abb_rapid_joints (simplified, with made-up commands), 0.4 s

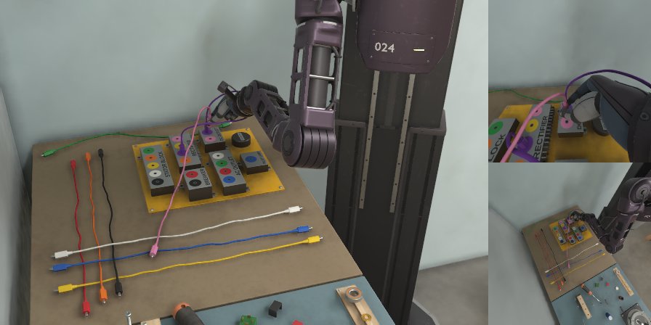R joints 37 -5 146 125 10 -41 24, -62 -431 83, 10 -67 -73, -99 -16 1, 1, tips 14 30 105, 13 51 106, 6 37 55, -9 35 49, -18 34 45. Torso joints 782. Base. Camera 1222 -39 829, -81 -20 -55, -23 97 -1
MoveAbsJ [37.0,-5.2,146.5,125.4,10.3,-41.5,24.1], v10, fine, tool0;
g_MoveTo 0.6;
Set_thumb [14.3,30.4,104.9];
Set_index [12.9,50.5,106.0];
Set_middle [5.5,36.7,55.3];
Set_ring [-8.7,35.1,49.3];
Set_little [-18.3,34.4,44.5];
Set_torso [781.9];
Set_base [0.0,0.0,0.0];

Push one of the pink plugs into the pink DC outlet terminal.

MoveAbsJ [36.8,-5.4,146.4,122.2,9.2,-37.9,23.1], v40, fine, tool0;
g_MoveTo 0.0;
Set_thumb [14.3,43.4,99.9];
Set_index [14.9,37.5,101.0];
Set_middle [5.5,37.7,53.3];
Set_ring [-8.7,36.2,47.4];
Set_little [-18.3,34.4,43.6];
Set_base [0.1,-0.1,0.0];
